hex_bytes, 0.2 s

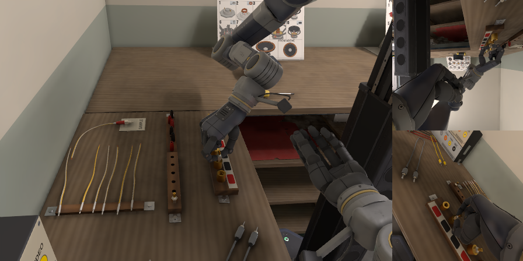R 64 454 554, -7 100 -5, -82 -8 -56, 1, tips 17 34 106, 19 57 108, 7 45 63, -10 43 56, -22 42 51. L 194 299 428, -46 -46 76, -39 -66 -64, 0, tips 15 -42 124, 22 -51 126, 4 -50 125, -12 -51 122, -27 -53 109. Base. Camera 493, 2 56 83, 100 -3 0

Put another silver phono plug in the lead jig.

7FC80480C800800800FFF8008008007F581180B80080080E800800800800800800800800800800800800FFF800800800800800800800800800800800800800800800800800800
